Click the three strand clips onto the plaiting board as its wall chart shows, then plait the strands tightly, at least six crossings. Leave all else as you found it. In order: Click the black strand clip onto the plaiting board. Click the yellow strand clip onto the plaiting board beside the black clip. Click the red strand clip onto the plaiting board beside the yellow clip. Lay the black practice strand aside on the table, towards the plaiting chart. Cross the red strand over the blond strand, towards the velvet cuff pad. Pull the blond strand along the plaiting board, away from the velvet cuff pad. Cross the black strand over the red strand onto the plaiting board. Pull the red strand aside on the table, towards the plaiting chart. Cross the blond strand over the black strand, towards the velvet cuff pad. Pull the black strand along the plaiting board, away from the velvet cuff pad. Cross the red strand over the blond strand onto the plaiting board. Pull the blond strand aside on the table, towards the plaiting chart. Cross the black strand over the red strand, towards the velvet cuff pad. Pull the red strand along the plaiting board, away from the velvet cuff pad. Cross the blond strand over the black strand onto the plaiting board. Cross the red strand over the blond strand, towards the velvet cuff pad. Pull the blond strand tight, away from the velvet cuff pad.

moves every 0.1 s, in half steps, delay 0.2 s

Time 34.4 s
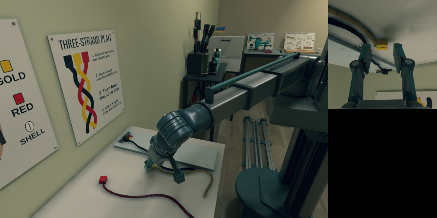C526 R489615371472587541418500443037e525565363

R494518509
hold
hold
R500504500500500500463
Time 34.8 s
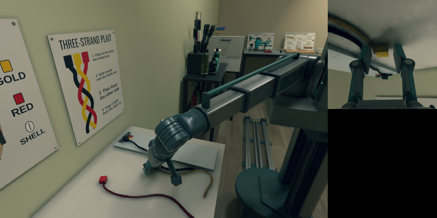C526 R487620374471587541418500442037e523569365

hold
hold
R498504499
hold
hold
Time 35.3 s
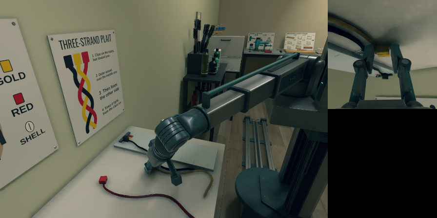C526 R487620374472586541418501443023e523569365

hold
hold
R499492498
R503474497498500501500
R512440495496500501500
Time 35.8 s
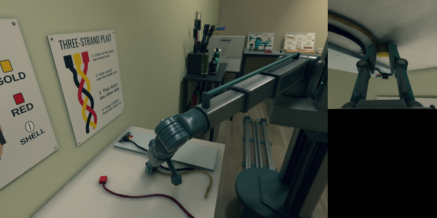C526 R487620374472586542418501443021e523569365

R524408494490504497500
R546374489481510495500
R566352486471516491500
R581336484463520490500
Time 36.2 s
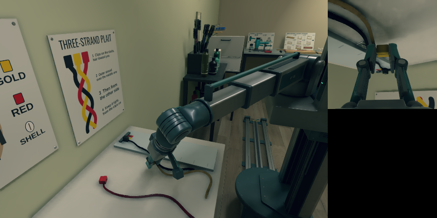C526 R489612373472587539418499443021e525561366

R587332483459522489500
R589330482457522491500
R591330482456522493500
R592328480454522494500
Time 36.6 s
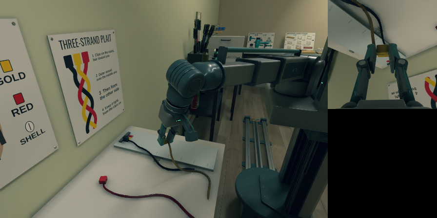C526 R501585370480595524412493453021e532535372

R592328480453524496500
R593330485453524498500
R599340495453524498500
R609370526451524498500
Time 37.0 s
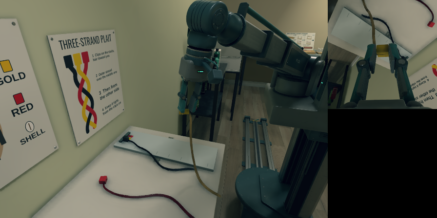C526 R517555367484599500407485468021e545507382

R617410557450526495500
R610464576453524496500
R590510577460520496500
R545558557474512497500
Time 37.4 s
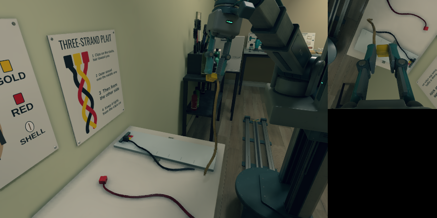C526 R535531370484595475403480487021e562489398

R500586539483508495500
R451602537479510494500
R413606548469516492500
R386604564457524491500
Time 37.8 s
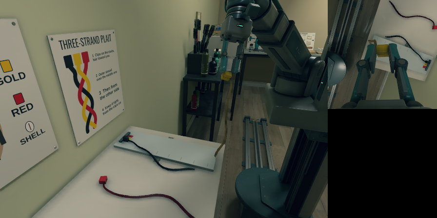C526 R545537381482589458402480499021e574499417

R374600571451526491500
R367598573448528493500
R365598574449526497500
R365598574455524499500
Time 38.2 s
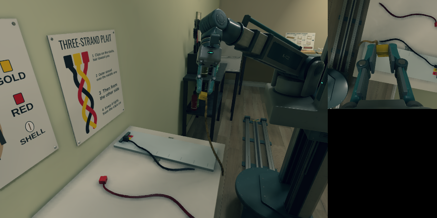C526 R528556390482579441402488514021e560519432

R365598574463522501500
R367598573471518501500
R368600569477514500500
R369600565485510500500
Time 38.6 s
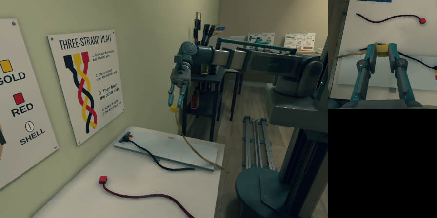C526 R505572403474560424405497530021e544541450

R372600564492506500500
R372600562
R377598561
R389592554
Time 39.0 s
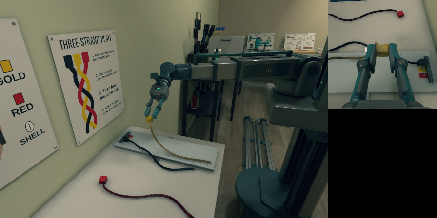C526 R483590414469551420407500536021e525560461

R410584545
R441568530
R465550516
R486528507
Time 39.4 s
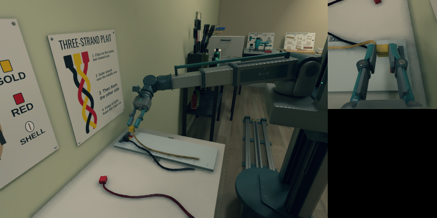C526 R463606423469551420407501536021e505574469

hold
hold
R500500500
hold
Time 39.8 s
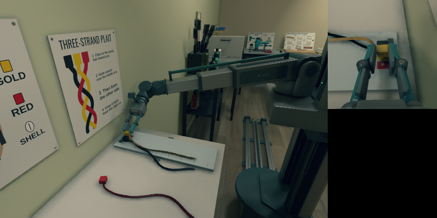C526 R458612425469551420407500536021e501580471

hold
R500504500499500502500
R502508501
R502512501498500501500
R499512502
R499510502
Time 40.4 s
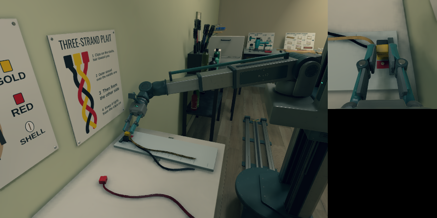C526 R458613425468551420407500536021e501580471

R499508502
hold
R498508501
R498508499
